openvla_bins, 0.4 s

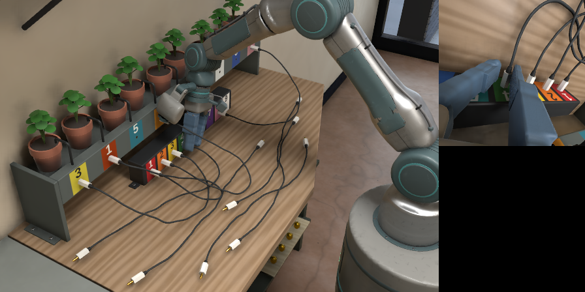R -84 -1 1460, -17 93 33, -45 23 -86, 20. Base. Camera 886, 1 -81 -58

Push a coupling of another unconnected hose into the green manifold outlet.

136 117 119 129 132 132 57 128 128 128
